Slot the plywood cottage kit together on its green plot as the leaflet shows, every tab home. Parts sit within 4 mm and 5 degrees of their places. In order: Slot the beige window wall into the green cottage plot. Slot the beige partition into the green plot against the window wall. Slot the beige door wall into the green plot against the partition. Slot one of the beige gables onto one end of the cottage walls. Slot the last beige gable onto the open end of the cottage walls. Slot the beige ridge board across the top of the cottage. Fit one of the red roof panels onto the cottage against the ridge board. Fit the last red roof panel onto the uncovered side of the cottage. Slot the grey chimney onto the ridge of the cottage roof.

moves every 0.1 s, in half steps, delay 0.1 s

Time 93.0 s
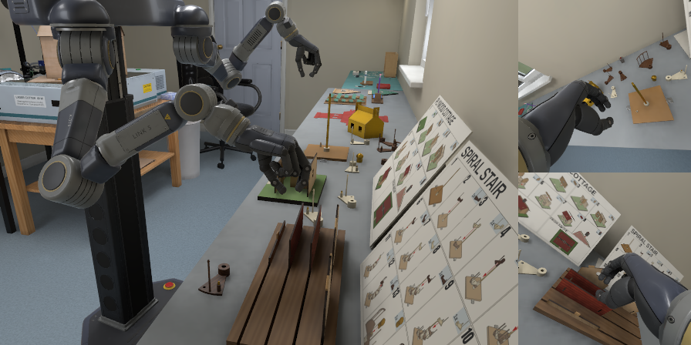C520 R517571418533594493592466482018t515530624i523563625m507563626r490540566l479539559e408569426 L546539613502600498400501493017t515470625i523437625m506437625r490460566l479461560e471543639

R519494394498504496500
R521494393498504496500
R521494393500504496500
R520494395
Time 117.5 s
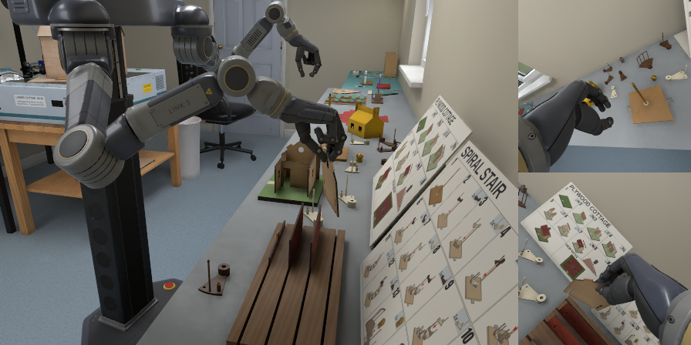C520 R534557436534594503593466517000t515540623i523552625m506551625r490540559l479538554e426553416 L546539613502600498400501493017t515470625i523437625m506437625r490460566l479461560e471543639

R485470565499462503500e523472492
R484480570499462503500
R482488576498462505500
R482496580498462505500
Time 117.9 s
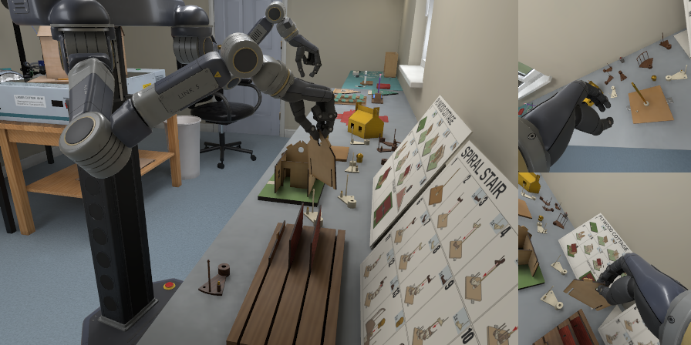C520 R531551452529595512584469544000t515540623i523552625m506551625r490540559l479538554e431548416 L546539613502600498400501493017t515470625i523437625m506437625r490460566l479461560e471543639

R482500580499462503500
R484502575499464503500
R486504569499464503500
R484506563499462503500e533490514
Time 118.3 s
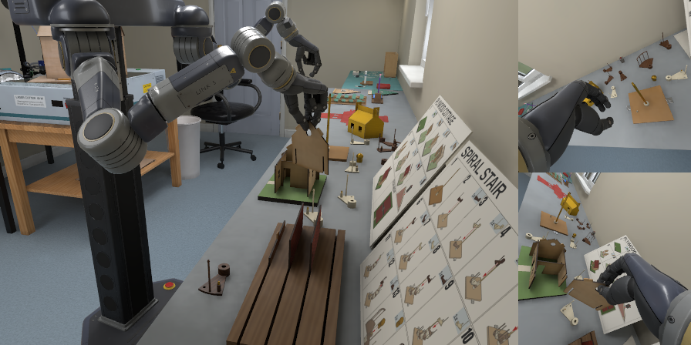C520 R528551469522596517569472567000t515540623i523552625m506551625r490540559l479538554e438548419 L546539613502600498400501493017t515470625i523437625m506437625r490460566l479461560e471543639

R486508558499462503500
R488510557500462504500
R488508557500462504500
R488508557499464503500
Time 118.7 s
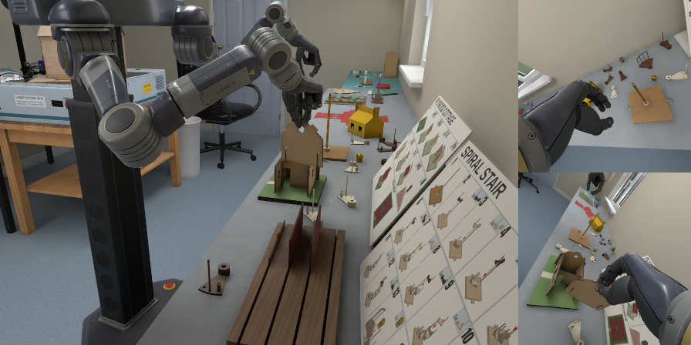C520 R525554483513597522547474584000t515540623i523552625m506551625r490540559l479538554e446546424 L546539613502600498400501493017t515470625i523437625m506437625r490460566l479461560e471543639

R489510554499466503500
R489514542499472503500
R490516528498480501500
R494514515500490500500
